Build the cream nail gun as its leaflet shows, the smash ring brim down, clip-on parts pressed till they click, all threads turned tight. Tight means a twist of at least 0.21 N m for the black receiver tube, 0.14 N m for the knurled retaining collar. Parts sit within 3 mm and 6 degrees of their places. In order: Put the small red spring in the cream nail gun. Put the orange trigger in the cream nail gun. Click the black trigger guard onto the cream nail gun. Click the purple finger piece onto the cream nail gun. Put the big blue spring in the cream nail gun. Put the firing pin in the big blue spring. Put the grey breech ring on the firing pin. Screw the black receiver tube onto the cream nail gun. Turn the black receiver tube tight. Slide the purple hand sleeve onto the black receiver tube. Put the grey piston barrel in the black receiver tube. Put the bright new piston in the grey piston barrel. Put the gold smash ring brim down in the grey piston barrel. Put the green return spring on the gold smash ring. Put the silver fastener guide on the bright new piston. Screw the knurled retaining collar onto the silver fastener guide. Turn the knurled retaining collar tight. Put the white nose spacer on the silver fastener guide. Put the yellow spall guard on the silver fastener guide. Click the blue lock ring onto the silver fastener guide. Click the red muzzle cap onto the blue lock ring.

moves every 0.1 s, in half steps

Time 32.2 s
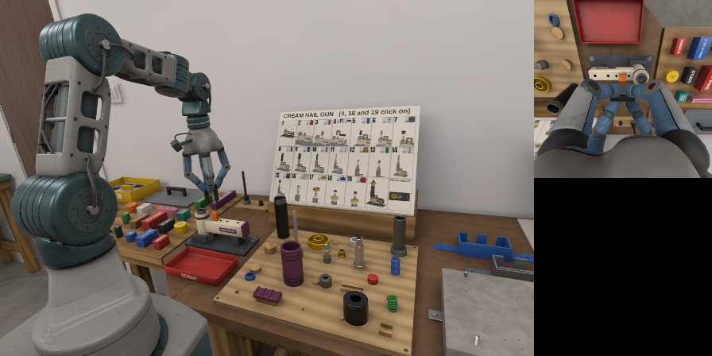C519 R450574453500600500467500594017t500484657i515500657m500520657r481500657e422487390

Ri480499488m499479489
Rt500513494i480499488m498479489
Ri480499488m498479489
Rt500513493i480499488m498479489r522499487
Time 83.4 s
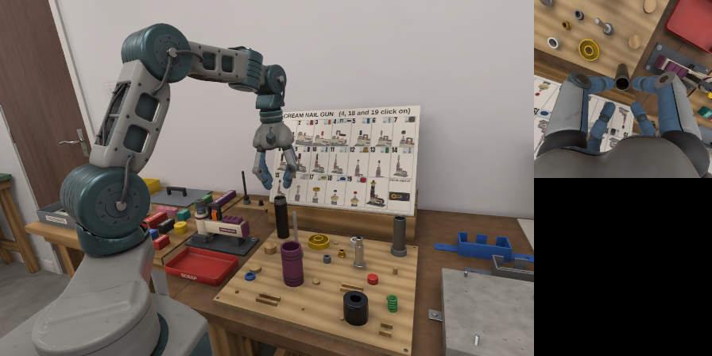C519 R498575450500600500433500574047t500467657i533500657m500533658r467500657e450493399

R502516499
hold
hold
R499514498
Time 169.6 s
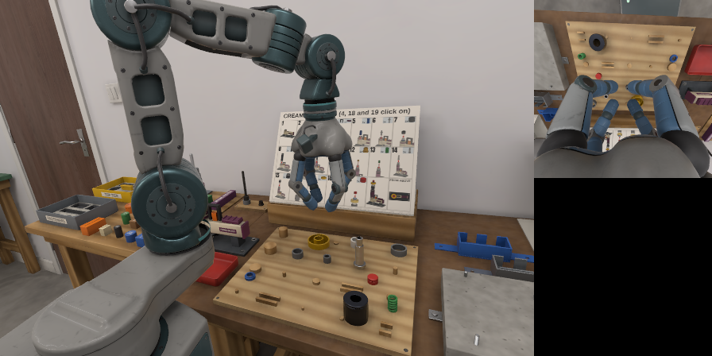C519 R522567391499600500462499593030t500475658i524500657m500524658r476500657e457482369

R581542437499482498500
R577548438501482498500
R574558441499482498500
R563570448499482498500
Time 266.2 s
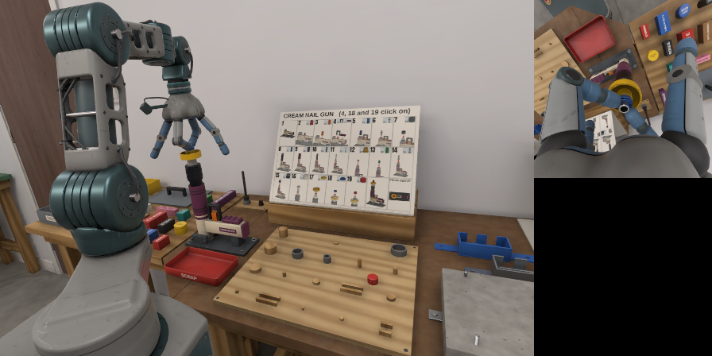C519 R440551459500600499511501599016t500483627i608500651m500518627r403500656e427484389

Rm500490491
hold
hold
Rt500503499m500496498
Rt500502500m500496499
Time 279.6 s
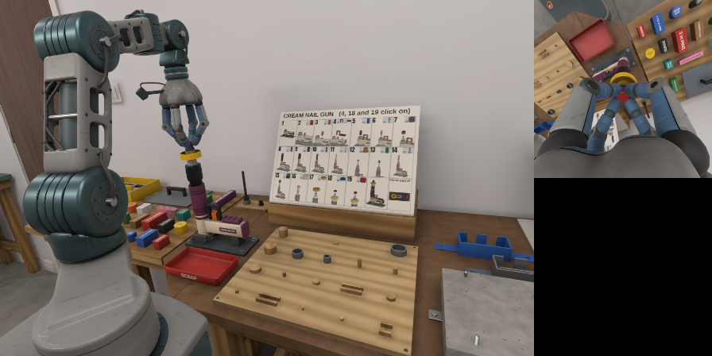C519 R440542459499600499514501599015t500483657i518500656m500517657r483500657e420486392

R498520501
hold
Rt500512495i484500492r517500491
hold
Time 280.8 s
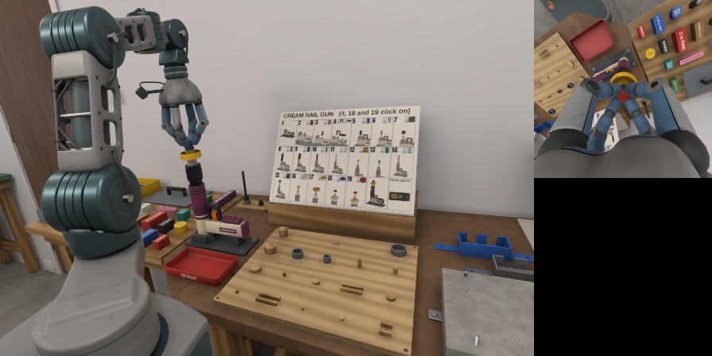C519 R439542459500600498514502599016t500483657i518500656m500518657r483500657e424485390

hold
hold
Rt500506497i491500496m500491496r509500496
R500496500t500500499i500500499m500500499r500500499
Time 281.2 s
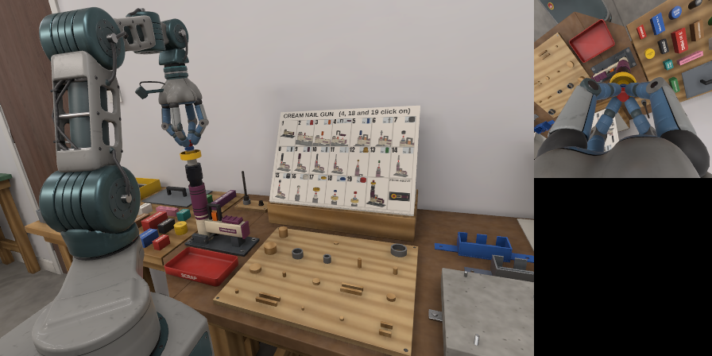C519 R439542459500600498514502599016t500482657i518500657m500518657r483500657e424485391

Rt500498500i502500500m500502500r498500500
Rt500496500i504500500m500504500r496500500
Rt500494500i506500500m500505500r494500500
Ri504500500r495500500
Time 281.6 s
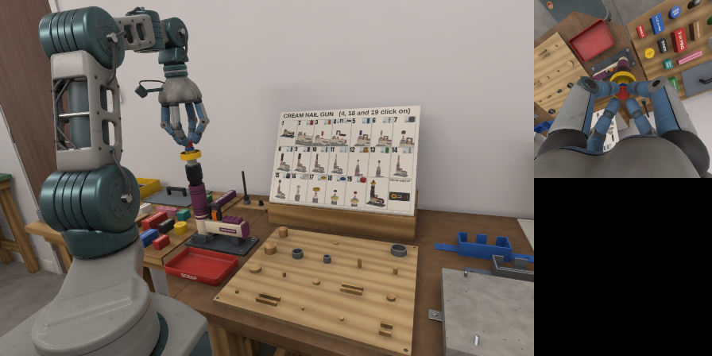C519 R439541459500600499514501599025t500478657i522500657m500522658r479500657e424485391

hold
hold
R500482500i500500501e533494493
R500464500t500501500e551492489
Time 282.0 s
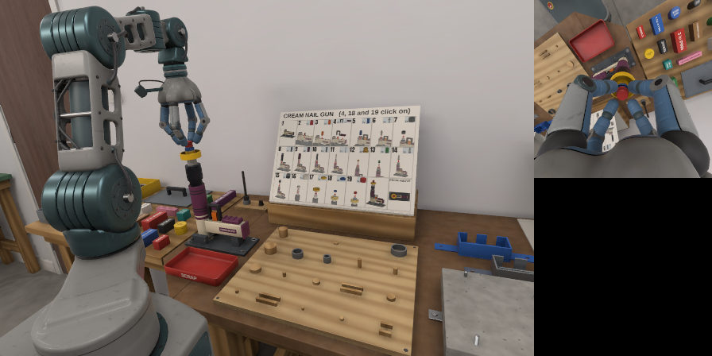C519 R439540460500600499513501599030t500475657i525500657m500524658r476500657e426484390

R511452480e536492480
R514446457t500498500i502500500m500503500r497500500
R511460431t500485500i514500500m500515500r485500500
R520482412t500474500i526500500m500526500r474500500
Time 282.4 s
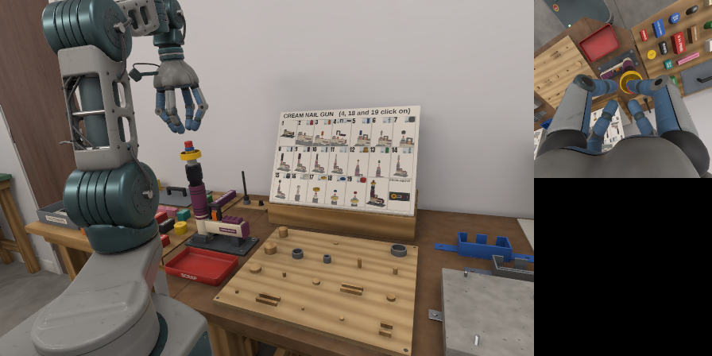C519 R441531451500600499513501599038t500471658i528500658m500528658r472500658e430482382

R525494407t500468500i535500500m500534500r466500500
R522498410t500469500i533500500m500533500r467500500
R518500421i522500499m500522499
R517500431
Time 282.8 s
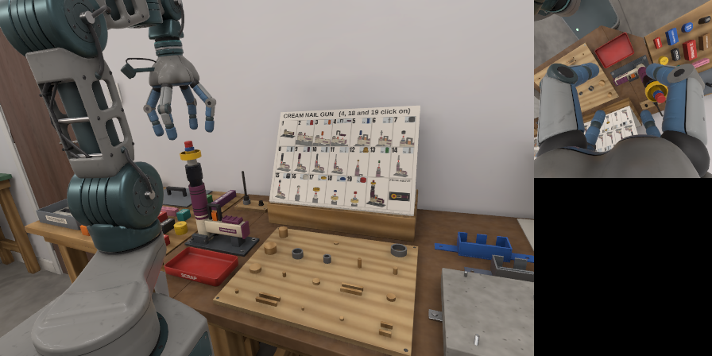C519 R446530433499600500513500599113t500433658i565500658m500565658r435500658e428482365

R513500449
R507500465
R504500482
R502500493
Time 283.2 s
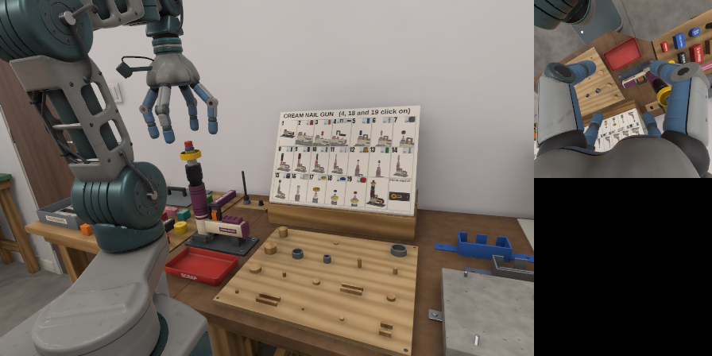C519 R447530425499600499513501599119t500431658i569500657m500569657r430500658e427483358

hold
hold
hold
hold
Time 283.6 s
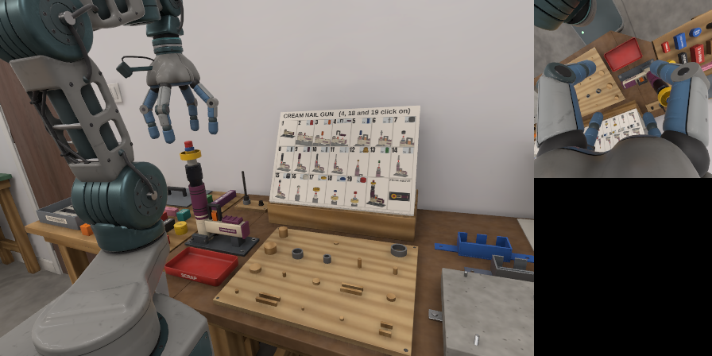C519 R448530425499600499514501599119t500431658i569500657m500569657r430500658e427483359

hold
hold
hold
hold
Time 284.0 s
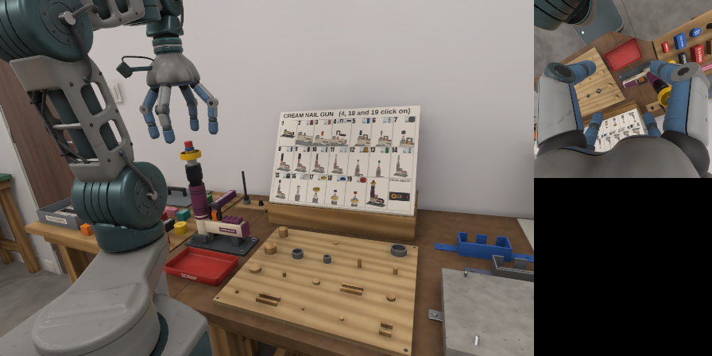C519 R448530425499600499514501599119t500431658i569500657m500569657r430500658e427483359

hold
hold
hold
hold
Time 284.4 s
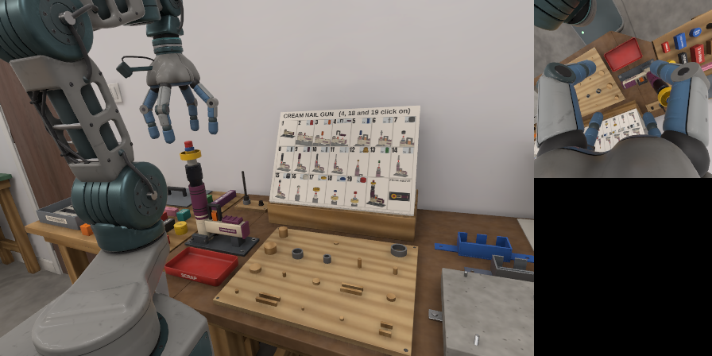C519 R448530425499600499514501599119t500431658i569500657m500569657r430500658e427483359

done
